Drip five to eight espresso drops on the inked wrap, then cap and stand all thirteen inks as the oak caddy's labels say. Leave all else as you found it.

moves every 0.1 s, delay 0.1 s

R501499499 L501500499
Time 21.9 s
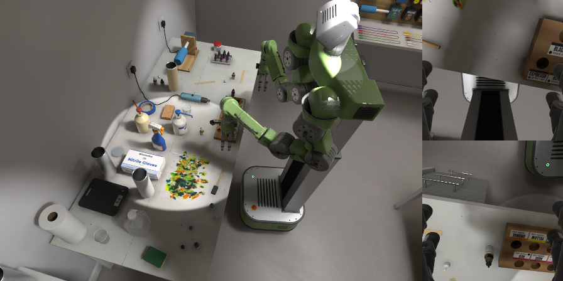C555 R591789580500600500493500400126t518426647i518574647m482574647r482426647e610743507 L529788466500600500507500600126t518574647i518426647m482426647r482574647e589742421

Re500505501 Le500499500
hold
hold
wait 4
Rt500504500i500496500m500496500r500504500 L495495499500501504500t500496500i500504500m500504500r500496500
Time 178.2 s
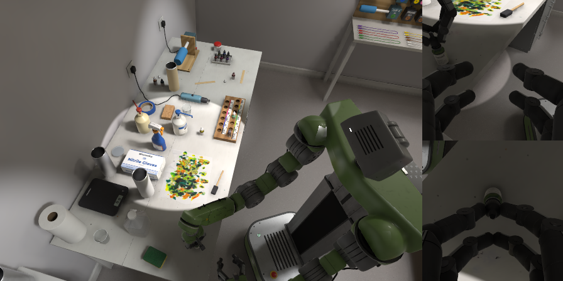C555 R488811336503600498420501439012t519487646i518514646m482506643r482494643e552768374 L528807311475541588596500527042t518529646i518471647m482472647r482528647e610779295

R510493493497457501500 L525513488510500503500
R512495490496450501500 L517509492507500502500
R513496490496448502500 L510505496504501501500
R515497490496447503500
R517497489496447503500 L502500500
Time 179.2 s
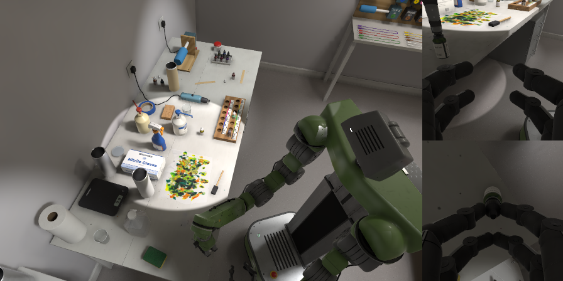C555 R503806326504599490572490431012t519487646i518515646m482506643r482494643e562765374 L539813306475526593597500526042t518529646i518471647m482471647r482529647e613780295

R524496495496447505500t500511495i501483493m500494497r500506497
R524496496495447506500i501484493
R524496498495448507500t500510496i501484494
R524497500495448507500i501483493
R523497501495448507500
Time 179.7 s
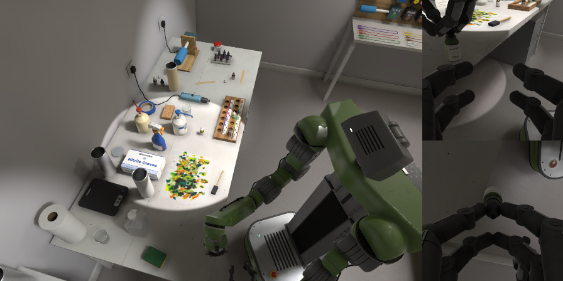C555 R515804323504599486598499520012t519487646i518515646m482506643r482494643e571764377 L539813306475526593597500526042t518529646i518471647m482471647r482529647e613780295

R522497502494447508500
R521497503494448509500t499511495i501484493
R520498505495448509500i501484493e515503511
R519499505495448510500i501484493e513506510
R517499505495448510500i501484493e512507509
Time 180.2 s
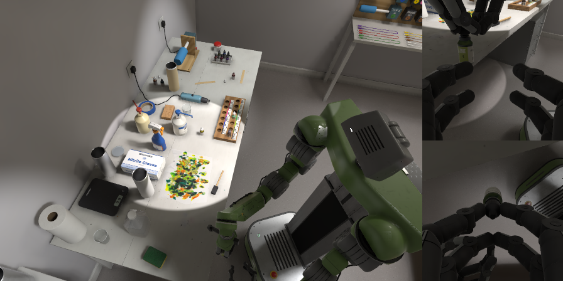C555 R526803324505598481540516590012t518487646i518515646m482506643r482494643e580764383 L539813306475526593597500526042t518529646i518471647m482471647r482529647e613780294

R515499505495449510500i501484493e511505509
R514499505494448511500i501483493e510506508 Le500499500
R513499505494449511500e509506508
R511499504495453511500e508506507 Le500499500
R509499503495459510500 L500500501
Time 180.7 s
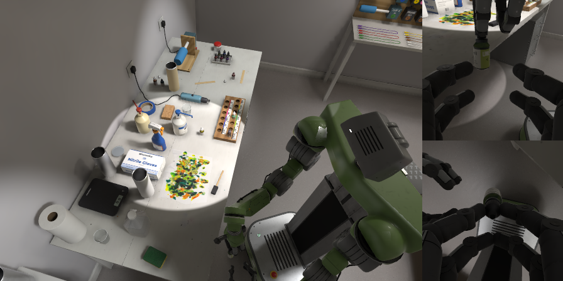C555 R534803326506597476449524582012t518487646i518514646m482506643r482494643e586767388 L539813306475526593597500526042t518529646i518471647m482471647r482529647e613781295

R506500502497470507500 L499502507
R503500501498482504500 L497504514
R502500500499492502500 L496505520
R501500501 L495505522
R501499501 L496504519
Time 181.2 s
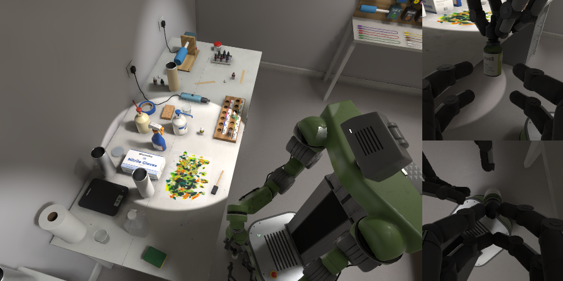C555 R536803326507596474415519548012t518487646i518514646m482506643r482494643e588767390 L537814311475526593597500526042t518529646i518471647m482471647r482529647e614782296

L497503515t500498500i500503500m500503500r500497500
R501499501500500500500 L498502509t500492500i500509500m500509500r500492500
L499501505t500489500i500512500m500512500r500488500
Lt500489500i500512500m500512500r500488500
Lt500489500i500511500m500511500r500489500
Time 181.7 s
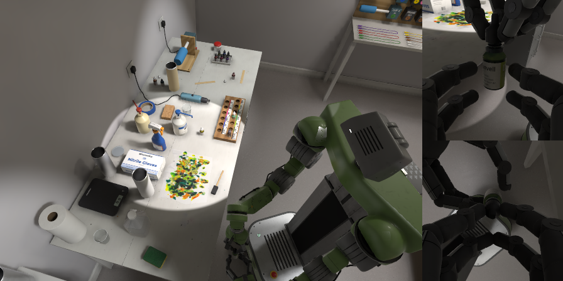C555 R536802326507596474414519548012t518487646i518514646m482506643r482494643e588767390 L535816317475526593597500526028t518522646i518478647m482478647r482522647e615783298

Lt500493497i500512495m500511495r500489495
Lt500482491i500529485m500525486r500475486
R501500500 Lt501472483i500542472m500535475r500466476
Lt500471483m500529480r500472480
R501500500500501500500 Lt500469483i500543472m500529481r500471481
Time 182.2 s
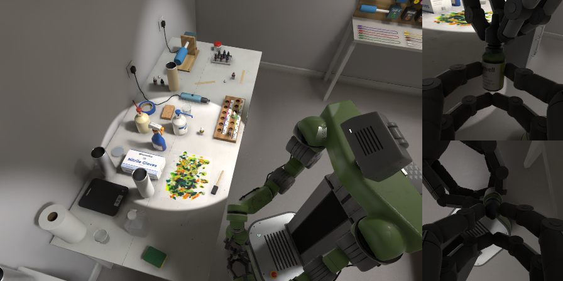C555 R536802326507596474415519548012t518487646i518514646m482506643r482494643e588767390 L535816317475526593597500526018t518517646i518483646m482495641r482505641e615783298

R502500500501510498500
R503500498501522495500
R505499496502535491500
R505498495503545488500t501512495m500493497r500507497
R504498494504550486500 L501499501
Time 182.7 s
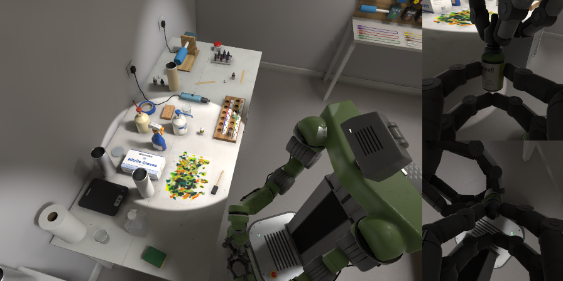C555 R537802325506596474434523571012t518487646i518514646m482506643r482494643e588769389 L535816317475526593597500526017t518517645i518483646m482495641r482505641e615783298

R503498493504552486500
R502498492504552487500
R500498493503552487500
R498499493503551487500
R497499494503551486500
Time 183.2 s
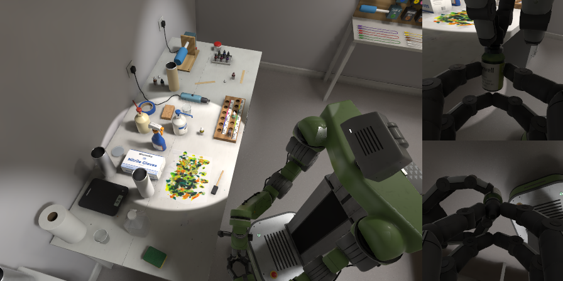C555 R538801322505597475523523594012t518487646i518514646m482506643r482494643e586773386 L535816317475526593597500526017t518516645i518483646m482495641r482505641e615783298

R496499494504551486500e493500492
R495499495504552486500e494497493
R494500497504551487500e495497495
R493500498503552487500e495499496
R492500500503552487500
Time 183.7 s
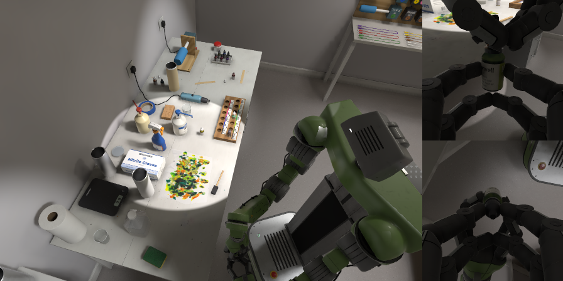C555 R536801319506597476593503537012t519487646i518514646m482506643r482494643e582773382 L535816317475526593597500526017t518517645i518483646m482495641r482505641e615783298

R492501501503552487500e493502497
R493501503504551487500e495500498
R494502504504551486500e496500500
R495502505503552486500e498501501
R496502506503552487500t500515493i499479490m500489494r500511494e499501502
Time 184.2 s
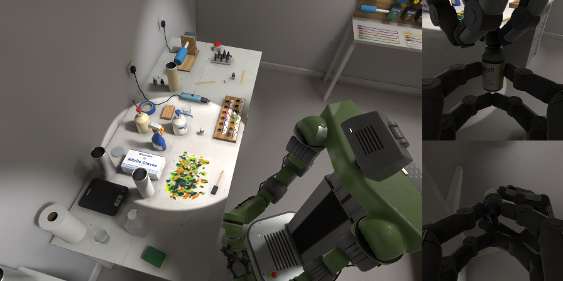C555 R531802319507597476583481447012t519487646i518514646m482506643r482494643e579773381 L535816317475526593597500526017t518517645i518483646m482495641r482505641e615783298

R497502508504551487500t500524487i500466480m500477485r500523485e500502503
R498502508504551487500t500530482i500458472m500469478r500531478e501502503
R500502508503552487500t500530482e503502504
R501502508503552487500t500530482m500469479e504502505
R503502508503551487500r500530479e504504505
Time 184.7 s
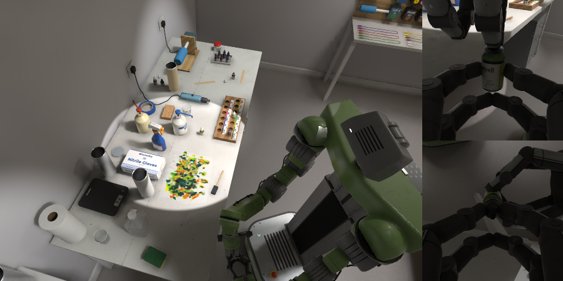C555 R530803323508597475500475403010t519488646i518514646m482505642r482496642e579773383 L535816317475526593597500526017t518517645i518483646m482495641r482505641e615783298

R504501508504551487500e505503505
R506501507504552486500e505504504
R506501506503550487500e506503504
R506501504503541489500
R505500502502530492500 Lt501472485i500545469
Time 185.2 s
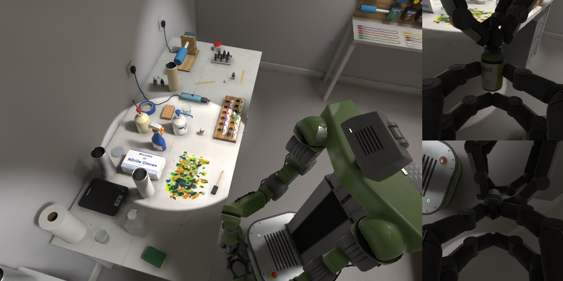C555 R532804326508596474419491442010t518488646i518514646m482505642r482495642e582775386 L535816317475526593597500526017t518515645i518482647m482495641r482505641e615783298

R504500501501517495500 Lt501474487i500547468
R502500501
hold
hold
Rt501522488i499466481m500476485r500524485
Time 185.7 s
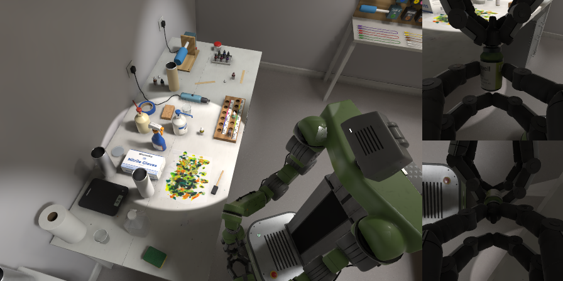C555 R533804326508596474406499467009t518489645i518514646m482505642r482495642e583777386 L535816317475526593597500526017t519515644i518482648m482495641r482505641e615783298

Rt500508497i500487495m500491496r500509496
Rt500499500i500500501m500500501r500499500
Rt500499500i500501500m500501500
Rt500499499i500501499m500501499r500499499
Rt500498499i500501499m500502499r500499499
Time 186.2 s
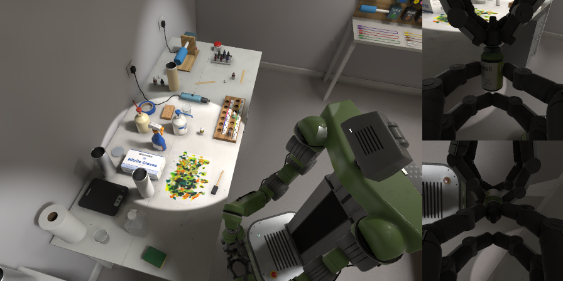C555 R533804326508596474406499467013t517486646i518516647m482507643r482493643e582777386 L535816317475526593597500526017t519516645i518482647m482495641r482505641e615783298

Rt500494500i500505500m500507501r500493501 Lt500471485i500545469
Rt501491501i500509501m500512503r500488503
Ri500509500m500512503r500487503
Ri500504501m500510503r500490503
R500499500500497501500
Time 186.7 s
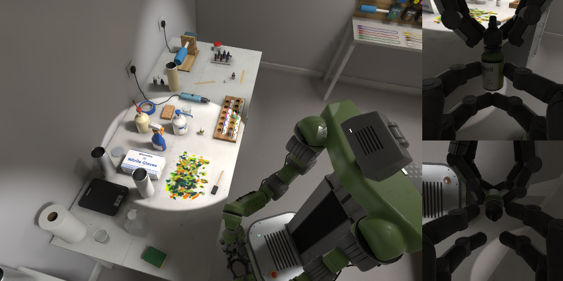C555 R533804327508596474406499467029t518478646i518523646m482517645r482483645e583777386 L535816317475526593597500526017t519516645i518483647m482495641r482505641e615783298

R498498498499479506500i500499500r500497501
R495498496498459512500m500502500
R494497495497449514500i500499500
R495497494497451513500r500499500
R497498496498468509500
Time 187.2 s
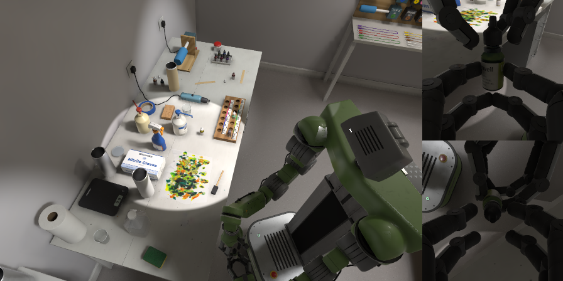C555 R531803325507597475433486427031t518477646i518524646m482523647r482477646e581774385 L535816317475526593597500526017t519516645i518483647m482495641r482505641e615783298

R500499499
hold
hold
R500499502
R499499503t500502500i500497500m500497500r500502500 Lt499471485i501545469
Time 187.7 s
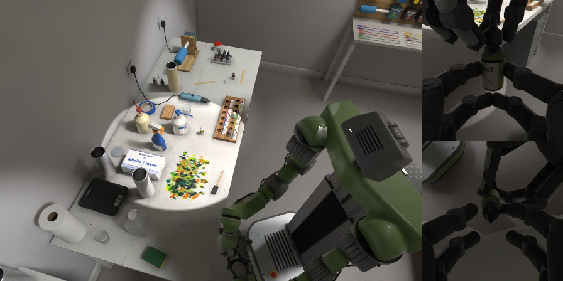C555 R530803324507597475457481412031t518477646i518524647m482523647r482477646e581772384 L535816317475526593597500526017t519516645i518483647m482495641r482505641e615783298

R499499503t500504500i500495500m500495500r500504500 Li501545469
Ri500495500r500504500 Li501545468
Rt500504500i500495500m500495500r500504500 Li501545469
Rt500504500i500495500m500495500r500504500 Li501544469
Rt500504500i500495500m500495500r500504500 Li501544469
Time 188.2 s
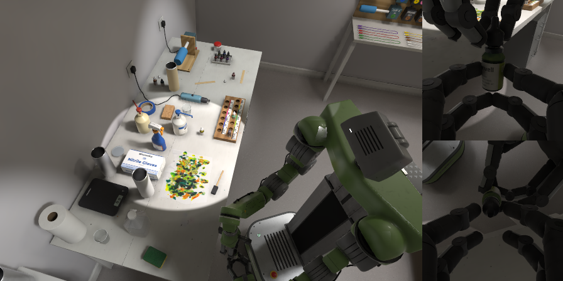C555 R530803325507597475457481412022t518481646i518519647m482519647r482481646e581772385 L535816317475526593597500526017t518517646i518483647m482495641r482505641e615783298

Rt500504500i500494500m500495500r500504500 Li501544469
Rt500499500i500494500m500495500r500504500 Li501544470
Ri500499499m500495500r500504500 Li501544470
Ri500500499m500495500r500504500 Li501544470
Rm500495500r500504500 Li501544470
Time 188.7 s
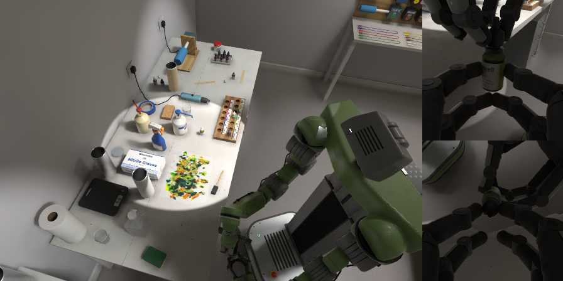C555 R530803325507597475457481412016t518482647i518514647m482511647r482486646e581772385 L535816317475526593597500526017t518517646i518483646m482495641r482505641e615783298

Rm500495500r500504500 Li501544470
Rm500495500r500505500 Li501544470
Rm500497500r500505500
Rr500505500
Rt500506498i500491496m500490495r500509496
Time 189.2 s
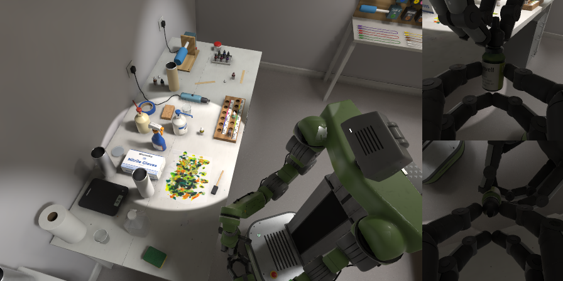C555 R530803325507597475457481412017t518482646i518515647m482506647r482491647e581772385 L535816317475526593597500526017t518517646i518483646m482495641r482505641e615783298

Rt500519492i500474487m500473484r500525485
Rt500529485i500461475m500461470r500537472
Rt500530483i500459472m500458467r500540469
Rm500459467
hold
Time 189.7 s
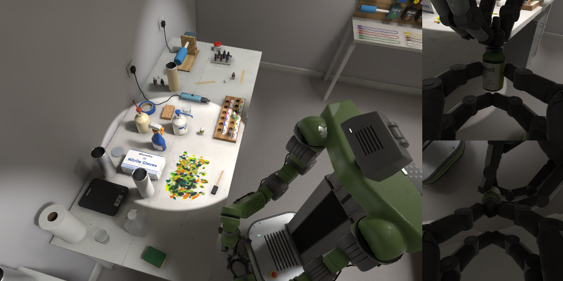C555 R530803325507597476456481412010t519485646i518511645m482503646r482494645e581772385 L535816317475526593596500526017t518517646i518484646m482495641r482505641e615783298

hold
R503500503501521494500
R504501506503539490500
R504500505502530492500
R502499502501512497500
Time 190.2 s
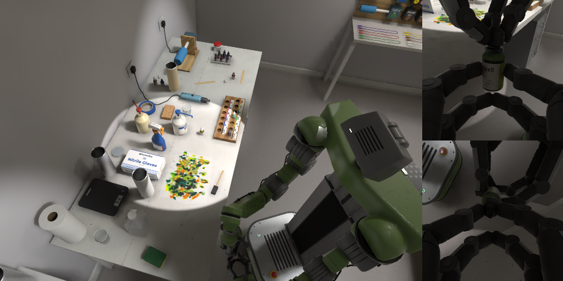C555 R530803326507597476429488431010t517485645i518511645m482503646r482494645e581774385 L535816317475526593597500526017t518517646i518483646m482495641r482505641e615783298

hold
hold
R501500501500506498500
R502500502500510497500
R502499502500508498500
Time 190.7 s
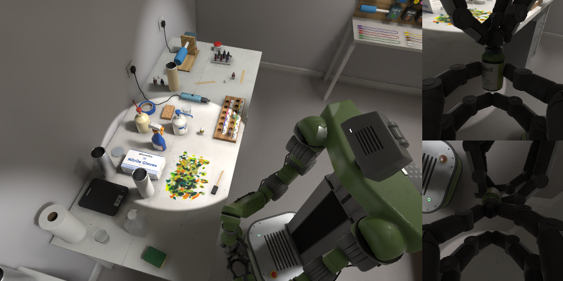C555 R531803326507597475422490438010t517485645i518511645m482503646r482494645e581775385 L535816317475526593597500526017t518516645i518483647m482495641r482505641e615783298

Lt501472485i501545468
hold
hold
Lt500485494i500526488m500516492r500484492
Lt499500500i500501500m500501500r500499500
